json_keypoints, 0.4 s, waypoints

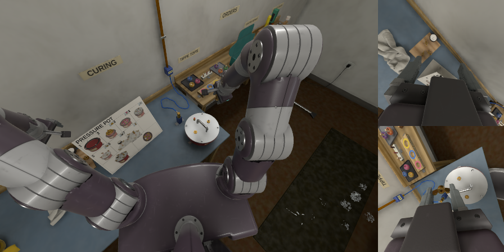R 465 -259 318, 41 -7 -91, -90 -20 -39, 43. L 388 519 326, 34 35 -87, 89 -41 19, 94. Base. Camera 7 -12 882, 49 -10 -87, -20 -98 0
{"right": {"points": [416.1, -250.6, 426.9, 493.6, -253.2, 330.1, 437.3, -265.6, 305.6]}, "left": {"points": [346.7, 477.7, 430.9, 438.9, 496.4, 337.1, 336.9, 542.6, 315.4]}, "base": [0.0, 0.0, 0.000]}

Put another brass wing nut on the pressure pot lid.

{"right": {"points": [416.0, -250.8, 426.9, 489.0, -254.4, 328.2, 441.7, -264.8, 307.6]}, "left": {"points": [355.5, 511.0, 399.3, 426.1, 546.6, 301.9, 356.7, 554.9, 281.9]}, "base": [0.0, 0.2, 0.000]}
